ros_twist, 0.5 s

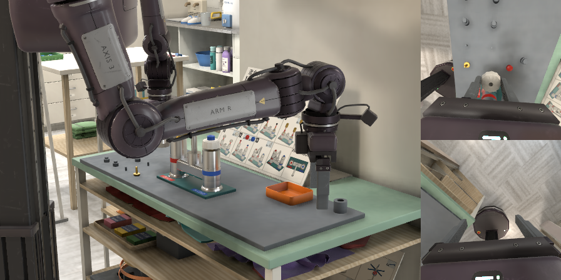R 477 -35 178, 0 0 -100, 0 -100 0, 110. L 106 630 103, 0 -1 -100, 78 63 0, 44. Base. Camera 335 -1282 608, -5 97 -25, 100 4 -2

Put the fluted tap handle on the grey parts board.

right_twist: {linear: {x: 0.000, y: -0.002, z: 0.000}, angular: {x: 0.00, y: 0.00, z: 0.00}}
right_gripper: {position: 0.110}
left_twist: {linear: {x: -0.010, y: 0.012, z: -0.132}, angular: {x: 0.00, y: 0.00, z: 0.00}}
left_gripper: {position: 0.032}
cmd_vel: {linear: {x: 0.000, y: 0.000}, angular: {z: 0.000}}
